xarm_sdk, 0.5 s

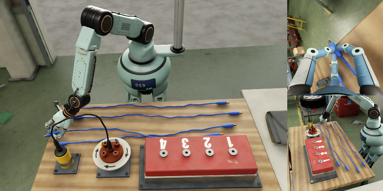R 450 -427 25, 16 -68 -72, -17 70 -69, 9, tips 0 -10 143, 14 5 145, -13 4 145. Base. Camera 1177 102 960, -72 -7 -69, -3 100 -7
arm.set_servo_cartesian([449.7, -426.8, 24.8, -136.0, -0.1, -166.5])
arm.set_gripper_position(55)
arm.move_thumb(0.0, -9.8, 143.2)
arm.move_index(13.8, 4.9, 144.8)
arm.move_middle(-12.5, 4.5, 144.7)
base.move(0.0, 0.0, 0.0)

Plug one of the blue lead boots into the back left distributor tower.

arm.set_servo_cartesian([438.5, -403.3, 103.6, -137.1, 8.0, -176.7])
arm.set_gripper_position(2)
arm.move_thumb(0.0, -3.3, 140.4)
arm.move_index(-5.2, -2.3, 134.7)
arm.move_middle(5.4, -1.8, 134.6)
base.move(-0.1, 0.1, 0.0)
